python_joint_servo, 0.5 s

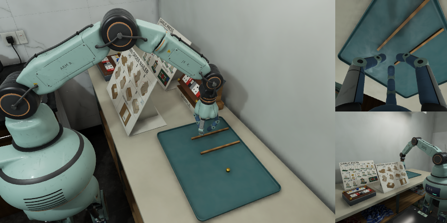R joints 98 56 73 6 52 60, -95 -617 89, 1 0 -100, -95 -32 -1, 28, tips 0 -22 146, 19 11 146, -19 11 147. Torso joints 317. Base. Camera -743 -241 792, 73 -24 -64, -32 -95 0
arm.servo_j([1.711, 0.978, 1.277, 0.105, 0.903, 1.044])
arm.gripper.move(0.028)
arm.move_thumb(0.000, -0.022, 0.146)
arm.move_index(0.019, 0.011, 0.146)
arm.move_middle(-0.019, 0.011, 0.147)
torso.move(0.317)
base.move(0.000, 0.000, 0.000)

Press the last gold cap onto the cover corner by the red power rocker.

arm.servo_j([1.897, 1.184, 0.929, 0.086, 1.055, 0.899])
arm.move_middle(-0.018, 0.011, 0.147)
